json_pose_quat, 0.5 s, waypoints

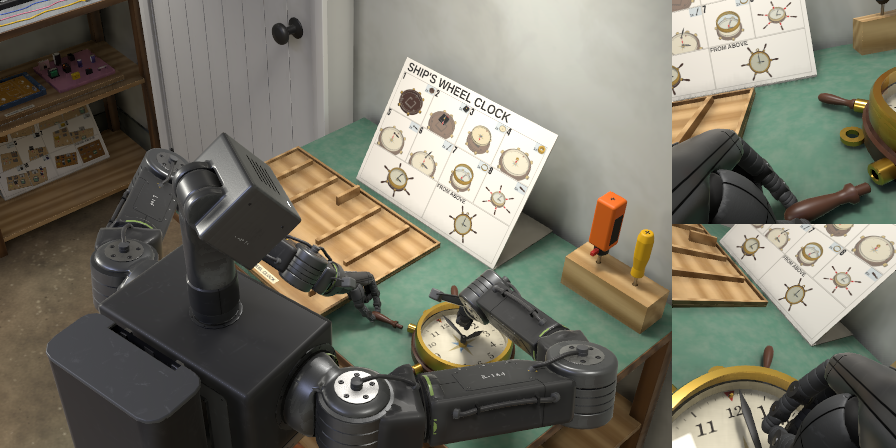R 551 -102 862, -5 20 -98, 95 31 1, 0, tips 14 38 100, 20 44 105, 4 35 102, -8 35 51, -18 34 46. L 513 71 817, 7 -47 -88, -99 -13 -1, 5, tips 14 -26 105, 13 -48 105, 6 -37 56, -8 -35 51, -18 -34 46. Base. Camera -530 -652 2054, 61 48 -63, 61 -79 -1
{"right": {"position": [0.551, -0.102, 0.862], "rotation": [0.082, -0.584, -0.805, -0.067], "gripper": 0.000, "thumb": [0.014, 0.038, 0.100], "index": [0.020, 0.044, 0.105], "middle": [0.004, 0.035, 0.102], "ring": [-0.008, 0.035, 0.051], "little": [-0.018, 0.034, 0.046]}, "left": {"position": [0.513, 0.071, 0.817], "rotation": [0.158, 0.729, -0.639, 0.187], "gripper": 0.005, "thumb": [0.014, -0.026, 0.105], "index": [0.013, -0.048, 0.105], "middle": [0.006, -0.037, 0.056], "ring": [-0.008, -0.035, 0.051], "little": [-0.018, -0.034, 0.046]}, "base": [0.000, 0.000, 0.000]}

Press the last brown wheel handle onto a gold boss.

{"right": {"position": [0.549, -0.102, 0.854], "rotation": [0.084, -0.585, -0.804, -0.061], "thumb": [0.010, 0.036, 0.101], "index": [0.020, 0.045, 0.105], "middle": [0.003, 0.040, 0.105], "ring": [-0.008, 0.035, 0.050]}, "left": {"position": [0.516, 0.068, 0.817], "rotation": [0.160, 0.732, -0.634, 0.191], "gripper": 0.000, "thumb": [0.014, -0.031, 0.104], "index": [0.013, -0.043, 0.104], "little": [-0.018, -0.034, 0.045]}}
